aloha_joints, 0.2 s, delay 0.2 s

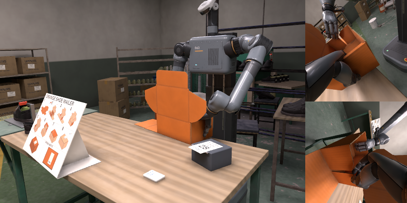R joints -2 17 -30 123 21 -59 -62, 510 -58 888, 64 -6 -77, 10 100 1, 5, tips 17 35 123, 24 58 124, 6 55 124, -13 53 120. L joints 79 55 -127 74 -6 45 57, 531 190 814, 0 0 -100, 16 99 0, 4, tips 17 -38 123, 24 -58 123, 6 -58 123, -14 -59 120. Torso joints 696. Base. Camera 1584 755 1239, -75 -63 -21, -64 77 -4
[1.383, 0.954, -2.223, 1.287, -0.113, 0.789, 0.988, 0.04, 0.017, -0.038, 0.123, 0.024, -0.058, 0.123, 0.006, -0.058, 0.123, -0.014, -0.059, 0.120, -0.041, 0.298, -0.531, 2.139, 0.374, -1.029, -1.085, 0.05, 0.017, 0.035, 0.123, 0.024, 0.058, 0.124, 0.006, 0.055, 0.124, -0.013, 0.053, 0.120, 0.696, 0.000, 0.000, 0.000]

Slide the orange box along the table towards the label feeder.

[1.375, 0.947, -2.223, 1.276, -0.109, 0.793, 0.985, 0.00, 0.020, -0.060, 0.113, 0.024, -0.047, 0.119, 0.006, -0.053, 0.122, -0.014, -0.059, 0.120, 0.072, 0.232, -0.338, 2.148, 0.637, -1.386, -0.781, 0.58, 0.017, 0.008, 0.123, 0.027, 0.085, 0.124, 0.006, 0.082, 0.124, -0.016, 0.079, 0.121, 0.696, 0.000, 0.000, 0.000]
